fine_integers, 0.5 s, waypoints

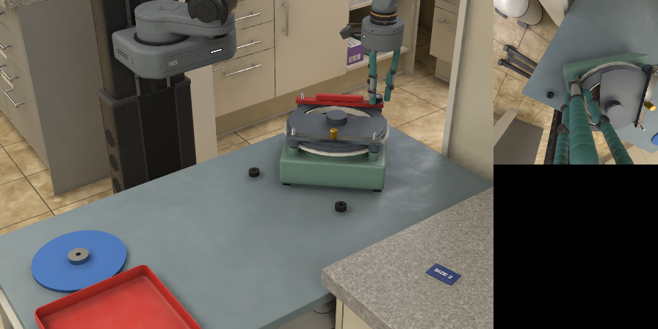R 512 363 150, -1 -1 -100, 98 -18 -1, 34. Base. Camera 1741 -803 993, -72 45 -53, 55 84 -3
51245,36341,14969,24090,20154,-143,3366,0,0,0

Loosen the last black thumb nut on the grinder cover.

51207,36354,14950,31253,2971,-99,3369,2,-2,0
